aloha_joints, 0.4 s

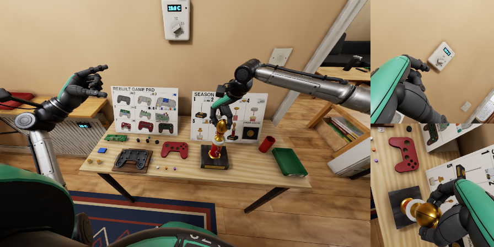R joints 94 29 -92 89 90 -75 8, 482 -44 270, -25 -30 -92, 57 73 -39, 41, tips 16 18 124, 24 75 126, 7 74 125, -10 41 58, -22 41 53. L joints 2 14 47 117 104 -65 18, 412 366 451, 42 -91 8, -83 -42 -38, 72, tips 15 12 123, 15 -105 124, 6 -43 75, -10 -40 66, -22 -39 60. Torso joints 343. Base. Camera 98 20 628, 70 17 -70, 23 -97 -1
[0.042, 0.236, 0.821, 2.037, 1.821, -1.130, 0.308, 0.75, 0.015, 0.012, 0.123, 0.015, -0.105, 0.124, 0.006, -0.043, 0.075, -0.010, -0.040, 0.066, -0.022, -0.039, 0.060, 1.632, 0.515, -1.601, 1.554, 1.564, -1.305, 0.141, 0.43, 0.016, 0.018, 0.124, 0.024, 0.075, 0.126, 0.007, 0.074, 0.125, -0.010, 0.041, 0.058, -0.022, 0.041, 0.053, 0.343, 0.000, 0.000, 0.000]

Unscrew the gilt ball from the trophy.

[0.044, 0.239, 0.820, 2.038, 1.820, -1.128, 0.313, 0.75, 0.015, 0.012, 0.123, 0.015, -0.106, 0.124, 0.006, -0.044, 0.075, -0.010, -0.040, 0.066, -0.022, -0.039, 0.060, 1.575, 0.434, -1.518, 1.412, 1.759, -1.448, -0.929, 0.28, 0.016, 0.032, 0.121, 0.023, 0.067, 0.125, 0.007, 0.068, 0.124, -0.010, 0.041, 0.057, -0.021, 0.042, 0.051, 0.341, 0.000, 0.000, 0.000]
